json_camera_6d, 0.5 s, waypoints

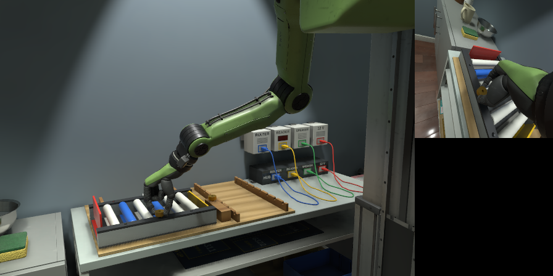R -128 197 941, 3 98 18, -95 -3 32, 10, tips 14 30 124, 16 65 125, 7 45 69, -10 42 61. Base. Camera 437, -3 -98 -18
{"arm": {"position": [-0.128, 0.197, 0.941], "rotation": [-0.323, 0.180, -0.929, -0.946, -0.031, 0.322], "gripper": 0.010, "thumb": [0.014, 0.030, 0.124], "index": [0.016, 0.065, 0.125], "middle": [0.007, 0.045, 0.069], "ring": [-0.010, 0.042, 0.061]}, "base": [0.000, 0.000, 0.000]}

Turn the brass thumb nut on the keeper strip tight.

{"arm": {"position": [-0.128, 0.197, 0.940], "rotation": [-0.327, 0.179, -0.928, -0.944, -0.030, 0.327], "gripper": 0.016, "thumb": [0.008, 0.026, 0.124], "index": [0.023, 0.068, 0.125], "middle": [0.007, 0.045, 0.068], "ring": [-0.010, 0.042, 0.061]}, "base": [0.000, 0.000, 0.000]}
